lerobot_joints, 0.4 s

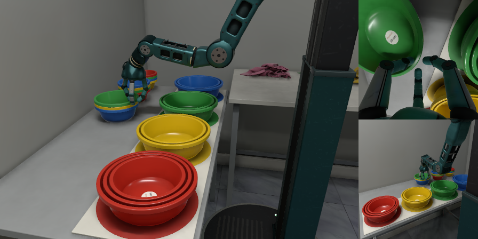R joints 2 18 83 -14 -58 -160, 567 -41 95, 8 -2 -100, -94 32 -9, 24, tips 0 -20 152, 18 10 152, -18 10 152. Torso joints 751. Base. Camera 119 992 495, 22 -89 -40, -97 -24 -1
{"j1.pos": 1.9, "j2.pos": 17.7, "j3.pos": 83.0, "j4.pos": -13.7, "j5.pos": -57.6, "j6.pos": -160.5, "grip.pos": 16, "thumb_x.pos": 0.0, "thumb_y.pos": -19.5, "thumb_z.pos": 152.4, "index_x.pos": 17.6, "index_y.pos": 10.1, "index_z.pos": 152.3, "middle_x.pos": -17.7, "middle_y.pos": 10.2, "middle_z.pos": 152.4, "t1.pos": 751.4, "forward.pos": 0.0, "left.pos": 0.0, "turn_left.pos": 0.0}

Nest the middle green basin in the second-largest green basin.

{"j1.pos": 1.9, "j2.pos": 17.6, "j3.pos": 81.5, "j4.pos": -14.0, "j5.pos": -56.0, "j6.pos": -160.0, "grip.pos": 10, "thumb_x.pos": 0.0, "thumb_y.pos": -19.9, "thumb_z.pos": 152.4, "index_x.pos": 11.5, "index_y.pos": 7.0, "index_z.pos": 152.3, "middle_x.pos": -11.7, "middle_y.pos": 6.6, "middle_z.pos": 152.5, "t1.pos": 751.4, "forward.pos": -0.1, "left.pos": 0.0, "turn_left.pos": 0.0}
